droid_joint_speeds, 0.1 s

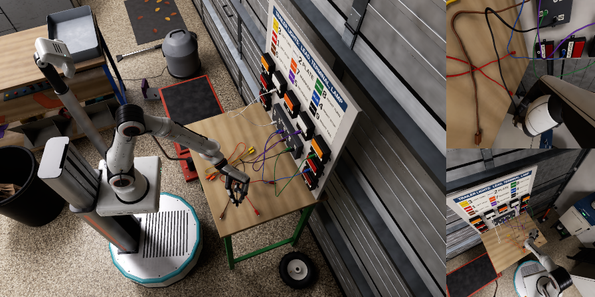R joints -11 17 128 -100 46 53, 574 -88 106, -7 -71 -70, 99 3 -14, 0, tips 21 52 176, 23 81 178, 10 63 90, -14 59 80, -31 59 72. Torso joints 578. Base. Camera 557 -707 1564, -2 53 -85, 100 -5 -5

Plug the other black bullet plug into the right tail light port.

[0.33, -0.36, 0.13, 0.03, -0.89, -0.23, 1.00, 0.000, 0.000, 0.000, 0.000, 0.000, 0.000, 0.000, 0.000, 0.000, 0.003, 0.013, -0.009, 0.000, 0.000, 0.000, 0.000, 0.000, 0.000, 0.00]
